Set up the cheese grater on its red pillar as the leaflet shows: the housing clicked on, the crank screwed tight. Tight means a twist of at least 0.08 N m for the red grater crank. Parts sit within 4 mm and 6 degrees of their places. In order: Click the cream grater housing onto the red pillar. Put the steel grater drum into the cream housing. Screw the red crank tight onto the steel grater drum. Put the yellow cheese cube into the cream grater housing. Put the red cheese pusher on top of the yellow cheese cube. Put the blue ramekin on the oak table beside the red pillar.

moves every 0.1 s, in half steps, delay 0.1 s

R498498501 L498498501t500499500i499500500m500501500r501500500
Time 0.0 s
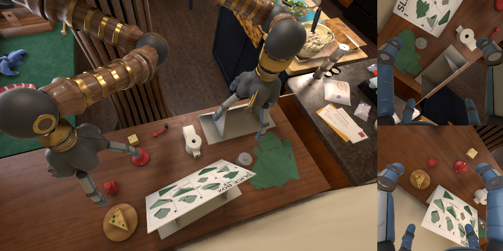C562 R441634285500600500595500530195t500390679i609500679m500609679r391500679e474606374 L558636336500600500405500470195t500610679i610500679m500390679r390500679e590608426

R486494490494500498500t500506500i494500500m500494500r506500500e507480498 L499492502494502500500t500494500i494500500m500506500r506500500
R469486472485500494500t500512500i489500500m500489500r511500500e516450494 L501480504485504500500t500488500i488500500m500512500r512500500
R448478451476500489500t500511500i489500500m500489500r511500500e525414486 L502468509475504499500t500489500i488500500m500512500r512500500
R430470432467500486500t500509500i489500500m500489500r511500500e519410470 L505460512465506498500t500491500i489500500m500511500r511500500
R417466420459500484500t500506500i489500500m500489500r511500500e502448451 L509450513454510499500t500495500i489500500m500511500r511500500
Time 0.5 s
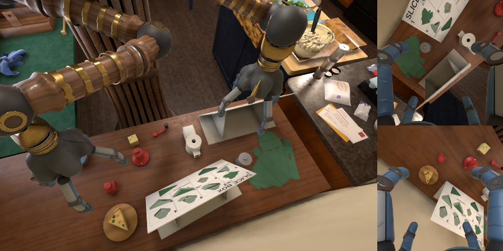C562 R434631276506599488595498531176t500402679i598500679m500598679r402500679e478595372 L559631337500599486404496473175t500597679i597500679m500403679r403500679e590609431

R409464411454502485500t500505500i489500500m500489500r511500500e486488435 L511442512448510499500t500495500i489500500m500511500r511500500
R408464407454502485500t500505500i489500500m500489500r511500500 L511438512446512501500t500494500i489500500m500511500r511500500
R409464405453502482500t500507500i489500500m500489500r511500500e463522414 L513438512444512500500t500493500i489500500m500511500r511500500
R407466406453502482500t500508500i489500500m500489500r511500500e459522413 L514440510441512502500t500492500i489500500m500511500r511500500
R407466406453500482500t500508500i490500500m500489500r510500500e455506410 L514442510441512502500t500492500i490500500m500510500r510500500
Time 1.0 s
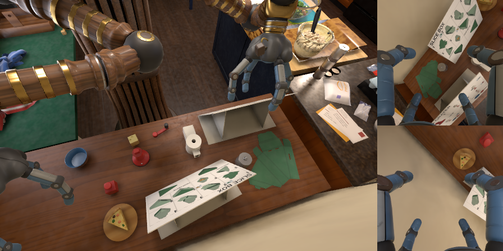C562 R409620247523582447595494532146t500414679i579500679m500579679r421500679e470590347 L563613338495577436402486490145t500586679i579500679m500421679r421500679e574630459

R408464407451500482500t500508500i496500500m500496500r504500500e447518412 L513440512442512500500t500491500i495500500m500505500r505500500
R407464406451502482500t500509500i496500500m500496500r504500500e427568416 L514440510442510500500t500491500i497500500m500503500r503500500
R407466406453502482500t500509500e407612425 L514442508442512500500t500496500i499500500m500501500r501500500
R409468405453500482500t500503500i489500499m500489499r511500499e392622435 L514442508442512500500t500497500i488500499m500512499r512500499
R417460420453488476500t500498500i499500500m500499500r501500500e390578428 L514442508441512502500t500500499i499500500m500501500r501500500
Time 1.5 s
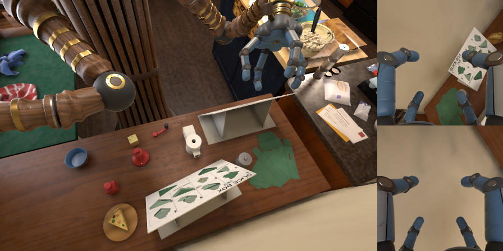C562 R385610219533549420594493534125t500426679i571500679m500571679r429500679e448608323 L567596340487533407401487509128t500576679i571500679m500429679r429500679e547654462

R429448444453472468500t500502500i501500500r499500500e391510408 L514444508443512502500t500498500i498500500m500502500r502500500
R451452475464470473500e418486424 L511458505456508502500t500497500i505500500m500495500r495500500
R480472503481480486500e454496464 L505478504475504501500
R503486518493486494500e479512492 L503488503487502500500t500498500e490506493
R510488522499488498500e484516497 L503492505492502500500e498500501
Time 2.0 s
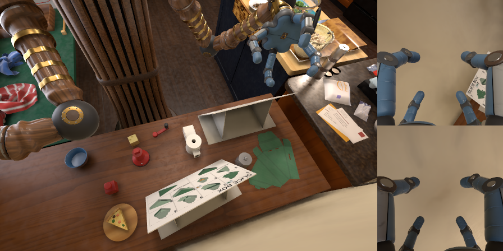C562 R377600213556522420583487555124t500428679i572500679m500572679r428500679e430609308 L569585340481502402402491519125t500573679i572500679m500428679r428500679e534664455

R508492521501488498500e484514497 L501494504494502500500e498500501
R500490515501490498500e470540502 L498492501494502500500e498502499
R497488512499492498500e446584515 L496492499494502500500e498502499
R506496516501488496500e429608529 L496492501494502500500e498502499
R510498522501486496500e439584524 L497490503492502500500e496502499
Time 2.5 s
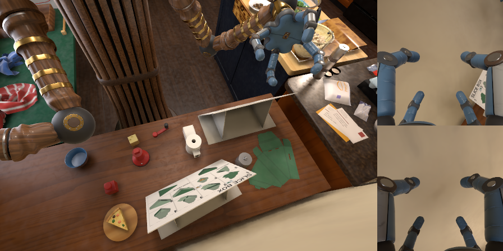C562 R379597217563523426577486562124t500428679i572500679m500572679r428500679e419625311 L570583341479496402403492521125t500573679i572500679m500428679r428500679e533664456

R510496522501488496500e456550514 L499492504492502500500
R509492519499488496500e464536510 L501494502494500500500
R507492519499488496500e457536510 L501492502494500500500
R506492521501486496500e449542512 L499490502494502500500
R517488536501478496500e415560519 L498488501492502500500
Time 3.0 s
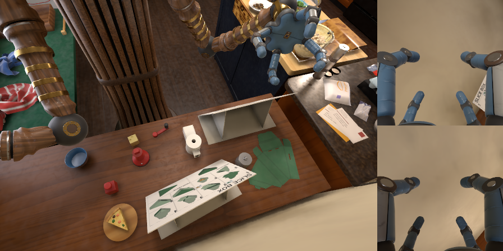C562 R383596222571522433571483569124t500428679i572500679m500572679r428500679e409635314 L571582341478490403403494523125t500573679i572500679m500428679r428500679e532665455

R528482554504468495500e386568525 L498486501487502500500
R533480564506462493500e383554524 L499484504485502500500
R534480568507458492500e392536519 L499488504490502499500
R535480573506456493500e402526515
R536478575508456494500e412516510
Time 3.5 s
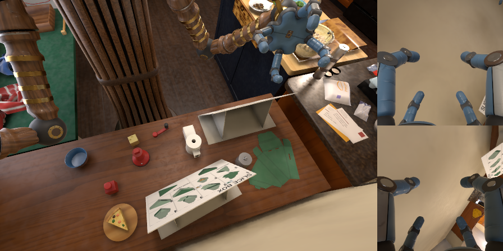C562 R393591240590523463542476587124t500428679i572500679m500572679r428500679e377650320 L571578341476481405403496525125t500573679i572500679m500428679r428500679e530666452

R524482574509460498500e417508507
R507492569507466504500e414502508
R496498563506472508500e411500512
R492498562506472508500e414494510
R486500561507476510500e416490511
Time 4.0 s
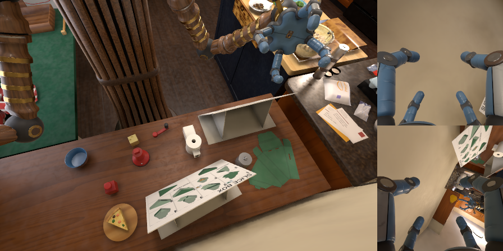C562 R397589260595530492517471594124t500428679i572500679m500572679r428500679e354651323 L571578341476481405403496525125t500573679i572500679m500428679r428500679e530666452

R477506556506480516500e413486512
R472512554505484518500e408484515
R470512552505486518500e409480519
R471510548503486518500e420478516
R481504530e452484509
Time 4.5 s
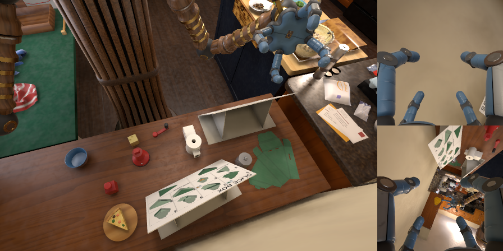C562 R391592273590543506509468594124t500428679i572500679m500572679r428500679e335648327 L571578341476481405403496525125t500573679i572500679m500428679r428500679e530666452

hold
hold
hold
hold
hold
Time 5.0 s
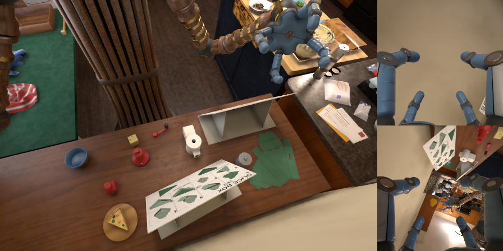C562 R390593275589546509507468594124t500428679i572500679m500572679r428500679e329646328 L571578341476481405403496525125t500573679i572500679m500428679r428500679e530667452

R496498505
R496498505 L496496505
R499498504
L499498504
hold
hold
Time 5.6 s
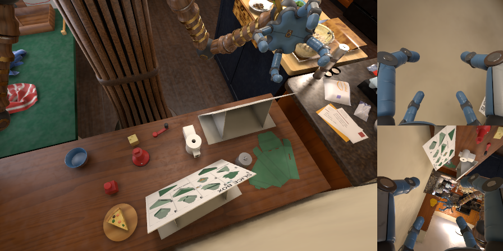C562 R389593276589546509507468595124t500428679i572500679m500572679r428500679e329647328 L571578341476481405403496525125t500573679i572500679m500428679r428500679e530666452

R494512534500490515500t500505500i495500500m500495500r505500500e457484510
R490526564498482527500t500510500e418468524
R490532576497480530500t500505500i495500500m500495500r505500500e409460528
R524540576493474531500t500505500i495500500m500495500r505500500e420454516
R566550573489468532500i495500500m500495500r505500500e432442499
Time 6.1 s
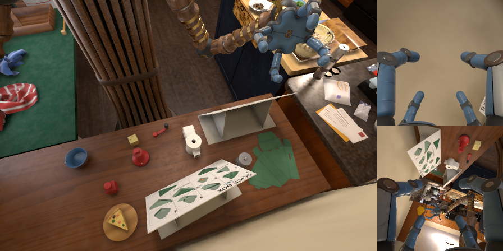C562 R388599288577561518501471596112t500435679i567500679m500567679r433500679e315641332 L571578342476481405403496525125t500573679i572500679m500428679r428500679e530666452

R599552562484466527500t500506499i494500499m500494499r506500499e443430481
R613548548482468518500t500501500i498500500m500498500r502500500e453414461
R615546542483470514500i499500500m500499500r501500500e473406444
R613544541482472513500t500498500e517432428
R615544540480472511500e561464420
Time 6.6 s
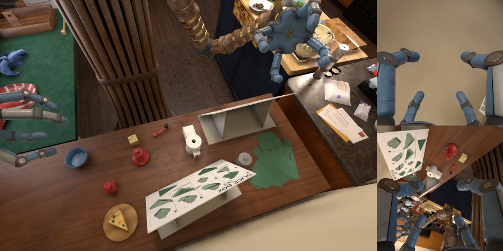C562 R419615304553580528474484595105t500438679i562500679m500562679r438500679e304618320 L571578341476481405403496525125t500573679i572500679m500428679r428500679e530666452

R619544541482472511500e587478415
R619544541482472513500e602476415
R619544541480470513500e614470417
R619544543480470511500e622472425
R617544542480472511500e634472435
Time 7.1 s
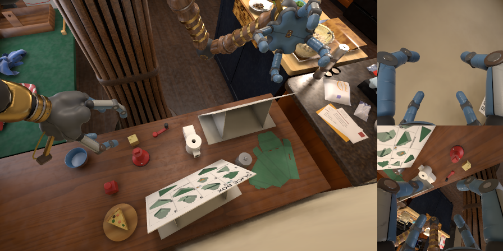C562 R450628314534590526449494586105t500437679i562500679m500562679r438500679e333610298 L571578341476481405403496525125t500573679i572500679m500428679r428500679e530667452

R617544542480472511500e641470443
R617544542480472511500e651466454
R617544542480472513500
R617544542480472511500
R617546542480472511500
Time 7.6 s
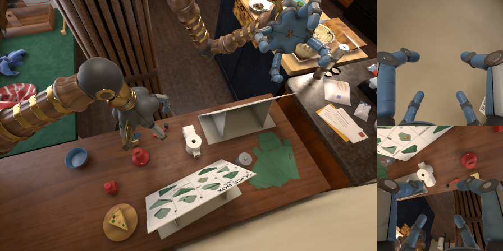C562 R482641325515597516428500570105t500437679i562500679m500562679r438500679e374601287 L571578341476481405403496525125t500573679i572500679m500428679r428500679e530667452

R615546542480470511500e658468509
R613542541482472511500e651466519
R607540540483474510500
R588534534484478506500
R566524525486482504500
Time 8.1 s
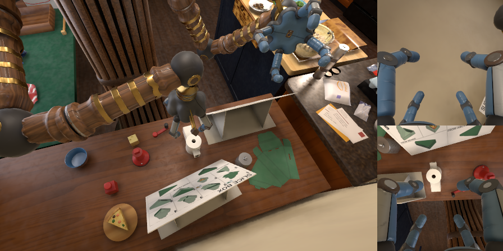C562 R510653334501600503413499549105t500437679i562500679m500562679r438500679e413593293 L571578342476481405403496525125t500573679i572500679m500428679r428500679e530667452

R533512514
R508502507
hold
hold
hold
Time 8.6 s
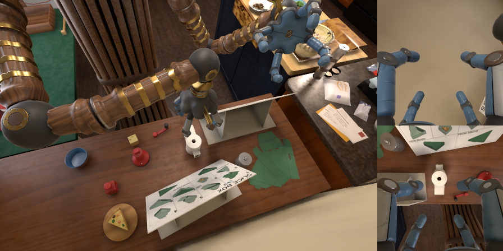C562 R515655336500600500411500546105t500437679i562500679m500562679r438500679e419593295 L571578341476481405403496525125t500573679i572500679m500428679r428500679e530667452

hold
R501498502
L498498501
L498498501
hold
R498500501
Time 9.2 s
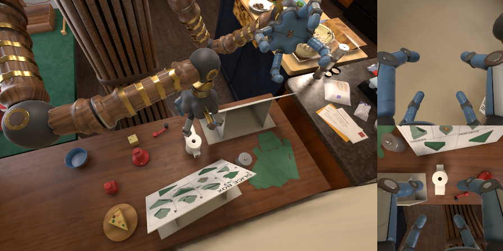C562 R515655336500600500411500546105t500437679i562500679m500562679r438500679e419593296 L571578341476481405403496525125t500573679i572500679m500428679r428500679e530666452

hold
L497500503
R498508501e504506501 L497510503e502510499
R498522501e504520501 L496522501e502524499
R498534501e504536501 L496532501e504534499
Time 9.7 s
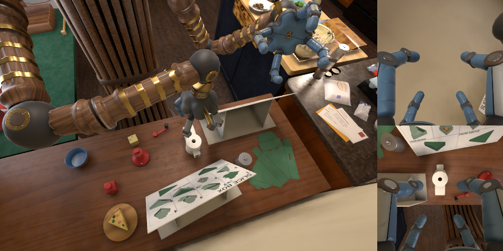C562 R515658336500600500411500546105t500437679i562500679m500562679r438500679e419595295 L571581342476481405403496525125t500573679i572500679m500428679r428500679e530669452

R498544501e503544503 L496542501e498542499
R495550503e501548502 L498550501e493546496
R495548503e501546502 L497548503e495544496
R498542501e504542501 L495542503e500540500
R498536501e504538501 L496534501e508536502
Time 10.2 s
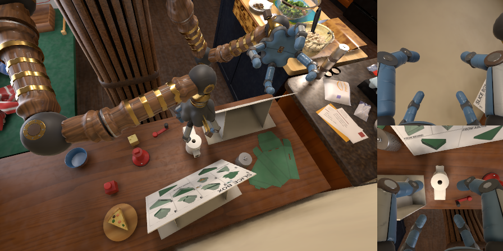C562 R515671336500600500411500546105t500437679i562500679m500562679r438500679e419607296 L571594342476481405403496525125t500573679i572500679m500428679r428500679e528681451

R498536501e504538501 L496534501e508536502
R498538501e504540501 L495538503e504538501
R498538501e504542501 L497538503e502540499
R496538501e504542501 L498538501e504538499
R496536501e502540501 L496536501e506538502
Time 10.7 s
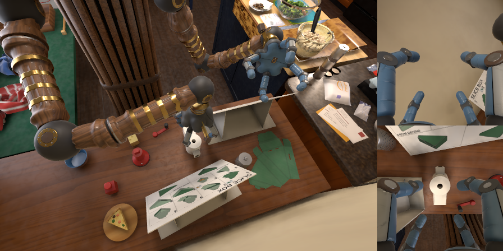C562 R515681336500600500411500546105t500437679i562500679m500562679r438500679e419618296 L571605342476481405403496525125t500573679i572500679m500428679r428500679e529692451

R498540501e504540501 L496538501e504540501
R498540501e504542501 L498540501e502540499
R497538503e504542501 L498538501e504540499
R498532501e504538501 L495532503e510536503
R498522501e504530501 L495522503e515530506
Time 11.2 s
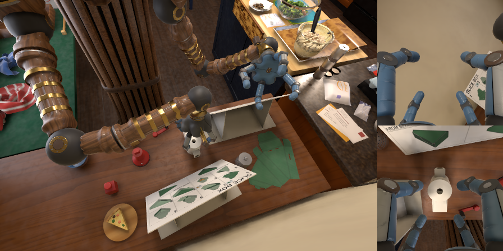C562 R515692336500600500411500546105t500437679i562500679m500562679r438500679e419629296 L571616341476481405403496525125t500573679i572500679m500428679r428500679e529703452

R498510501 L498510501e512516503
hold
L497498503
hold
hold
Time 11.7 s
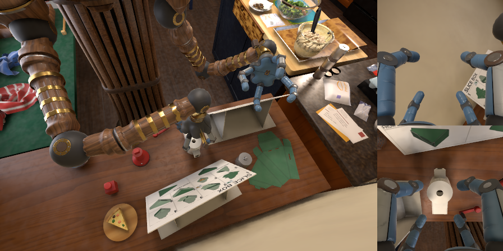C562 R515694336500600500411500546105t500437679i562500679m500562679r438500679e419631295 L571617342476481405403496525125t500573679i572500679m500428679r428500679e531705452

R498526499
R498552499
R498566499
R498566499
R498560501
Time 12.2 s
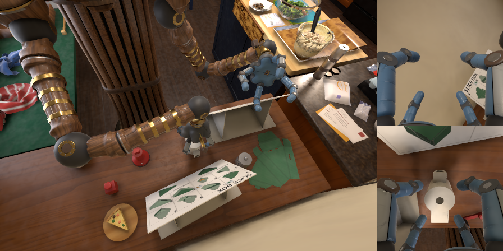C562 R516707335500600500411500546105t500437679i562500679m500562679r438500679e419638297 L571617342476481405403496525125t500573679i572500679m500428679r428500679e530705452

R498548501e500522508
R498528501e501510504
Re502500501
R498498501
Rt500503500i497500500m500497500r503500500
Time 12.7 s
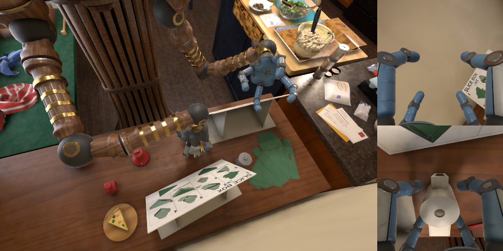C562 R516714335500600500411500546105t500437679i562500679m500562679r438500679e418641298 L571617342476481405403496525125t500573679i572500679m500428679r428500679e530705452

Rt500508500i492500500m500491500r508500500
Rt500512500i488500500m500488500r512500500
Rt500512500i488500500m500488500r512500500
Rt500512500i488500500m500488500r512500500
Rt500511500i488500500m500496500r499500500
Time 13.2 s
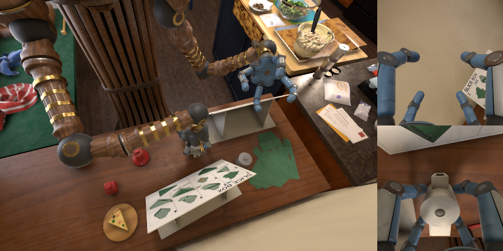C562 R516714335500600500411500546081t500451679i550500679m500551679r449500679e418641298 L571617342476481405403496525125t500573679i572500679m500428679r428500679e530705452

Rt500505498i493500498m499490497r509501497
Rt500513494i480500492m499476491r524501491
Rt500521490i470498485m499465484r537501484
Rt500521490i469498485
R498496501t500520491i470498486m497467486r532504487
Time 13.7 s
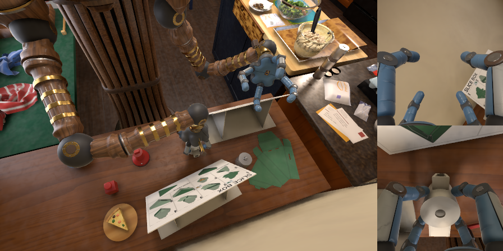C562 R516714335500600500411500546072t500455678i545501678m502547678r453497677e418641298 L571617342476481405403496525125t500573679i572500679m500428679r428500679e530705452

R498490501m497468486r531505487
R498480501i471497487
R498466501
R498454501
R498450501
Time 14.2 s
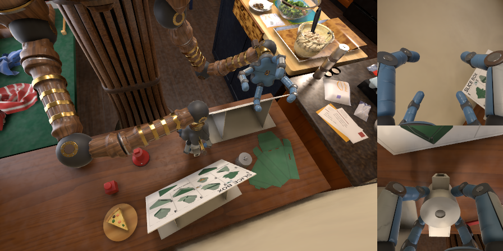C562 R516709335500600500411500546072t500456677i545501678m501547678r453497677e418639297 L571617342476481405403496525125t500573679i572500679m500428679r428500679e530705452

R498456501r531507487
R498474501
hold
Ri471496487m496467486
hold
hold
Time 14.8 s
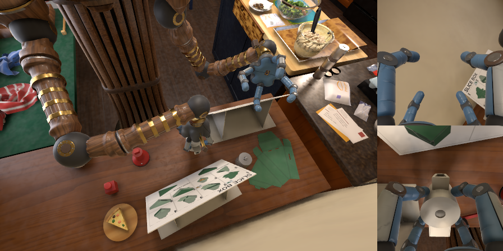C562 R516702335500600500411500546072t500456677i545501678m502547678r453498677e419635296 L571617342476481405403496525125t500573679i572500679m500428679r428500679e530705452

Ri471496487r531508487
R496498501
hold
Rt500519492i470495487m495467486r531508487
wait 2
R484486497504506495500
R471472494509514490500m494468486r531509487
R457460490515520484500
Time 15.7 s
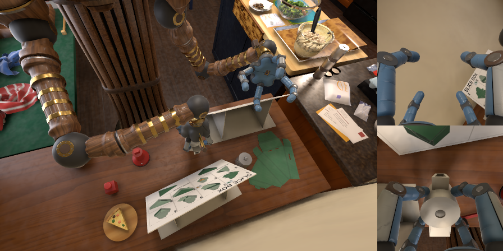C562 R514700335503600502413501549072t500456677i545500678m502547678r453498677e413637294 L572617342476481405403496525125t500573679i572500679m500428679r428500679e530705452

R448452487519526476500e397526474
R438442484523532471500
R430434484525536470500m493467486r531510487
R427432485528538469500
R427432485528538469500
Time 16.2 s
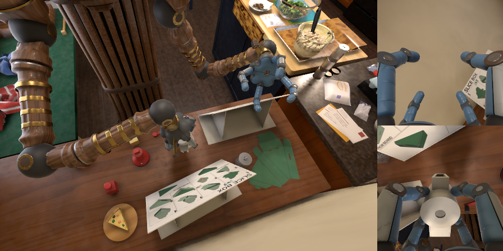C562 R501687332526595515429509570072t500456677i544500678m502547678r453498677e386645290 L571617341476481405403496525125t500573679i572500679m500428679r428500679e530705452

R425436484530538469500
R425442484532538470500
R428454483534534470500
R430466484536530471500i471495486m492467485e391588589
R432482484537526473500
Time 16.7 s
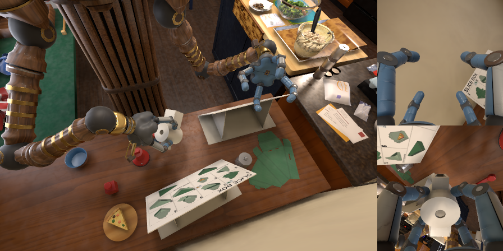C562 R480669327563574525463500593071t500456677i544500678m502547678r453498677e343671308 L571617342476481405403496525125t500573679i572500679m500428679r428500679e530705452

R436494485536520477500
R441504489537516480500i471495487r532511487
R445512488537514480500
R447516489537512482500
R449518489534510483500m491467485r532511486
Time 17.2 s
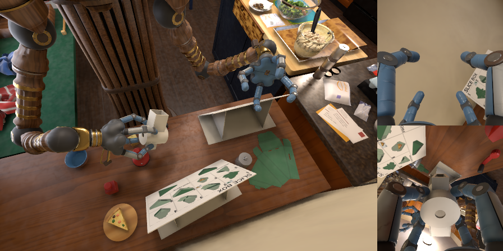C562 R465668323582547532478473594071t500456677i544500677m502547678r453499678e329694341 L571617342476481405403496525125t500573679i572500679m500428679r428500679e531705452

R453520490532510484500e496546601
R455520491532508484500e500538592
R454518493532508484500e488522576
R454518493532508484500e462502560
R452518492532508484500e444486548
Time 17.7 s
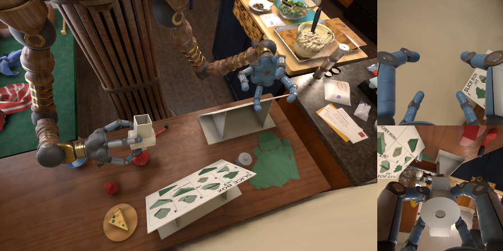C562 R453672320591522534481449584071t500456677i544500677m502547678r453499678e325703367 L571617342476481405403496525125t500573679i572500679m500428679r428500679e531705452

R451524490534508485500m490466485r533512486e438478547
R450532492534510483500e437474546
R462544493525508486500e440470528
R480554498512502493500e448468501
R494540500504500499500t500518493i472495488m489467486e468474489
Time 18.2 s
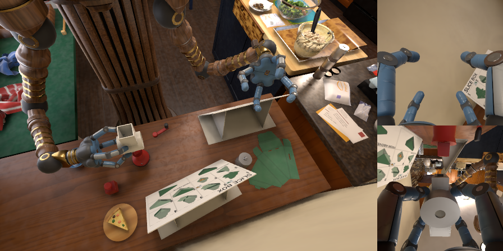C562 R442681317596500529479431569071t500456677i544500677m502547678r453499678e309696376 L571617342476481405403496525125t500573679i572500679m500428679r428500679e531705452

R498518501e488488492
Re497496497
Rm489467485
hold
R501498502e496496493
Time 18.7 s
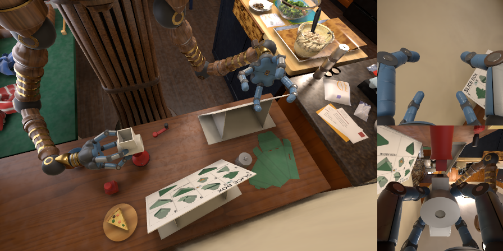C562 R441685317596500529479430568071t500456677i544500677m502547678r453499678e307695376 L571617342476481405403496525125t500573679i572500679m500428679r428500679e530705452

R505500506e491492489
R504500507502498499500e493492490
R501498504
hold
Ri473495488m488467485r533513485
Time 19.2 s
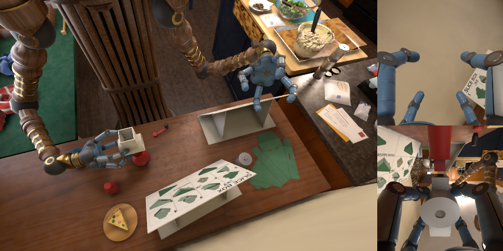C562 R442685318595499530478429567071t500456677i544500677m502547678r453499678e305693374 L571617341476481405403496525125t500573679i572500679m500428679r428500679e530705452

hold
R499502502500502500500e496498499
R499508502e488492497
R498510501e488488492
R498510501e486488490
R498510501e492492493
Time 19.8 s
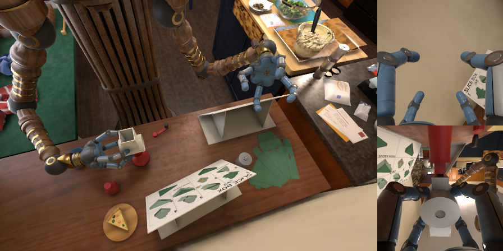C562 R442686318596499530479429567071t500456677i544500677m502547678r453499678e304692373 L571617342476481405403496525125t500573679i572500679m500428679r428500679e530705452

R499510502t500517493m487467485r532513486e498498499
R499508502e497496497
R499508502e492492491
R498506501e492492491
Re495496496
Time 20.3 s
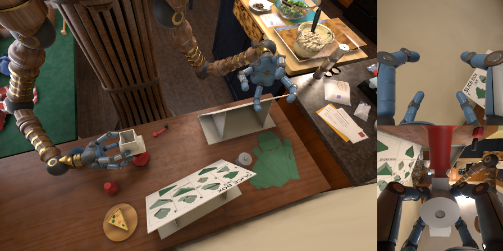C562 R442689318596499530479429567071t500456677i544500677m501547678r453499678e302689371 L571617342476481405403496525125t500573679i572500679m500428679r428500679e530705452

hold
hold
R498504501i474495488m486467484r532514486
R498510501
R499512502
R499512502
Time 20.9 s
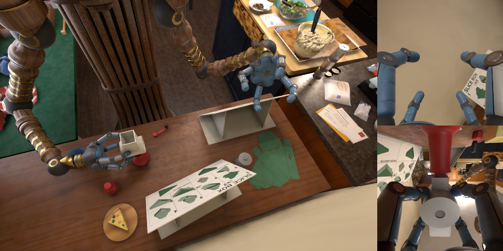C562 R442691318596499530479429567071t500456677i544500677m501547678r453499678e302690371 L571617342476481405403496525125t500573679i572500679m500428679r428500679e530705452

R498512501
R498512501
Ri475495489m486467484r532514486
hold
R498500501
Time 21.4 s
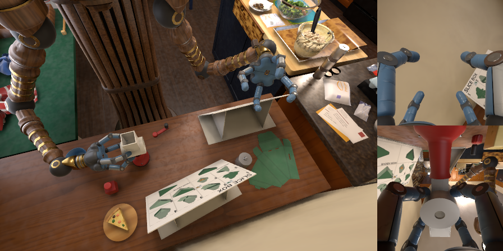C562 R442693318596498529478429567071t500457677i542500677m500548678r451500678e303691372 L571617342476481405403496525125t500573679i572500679m500428679r428500679e530705452

R498496501
R498494501t500515494i477496490
R498494501
hold
R498494501
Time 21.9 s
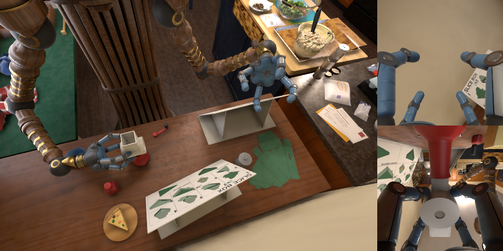C562 R442693318596499529479429567071t500456677i543499677m501547678r451499678e303691372 L571617341476481405403496525125t500573679i572500679m500428679r428500679e530705452

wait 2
R498494501498500499500t500508497i488498496m496482494r517504495
Rt500501500i499500500m500500501r501500500
Rt500499500i501500500m500501500r499501500
Rm499502500r498502500
Rt500499500i501501500m498502500r498502500
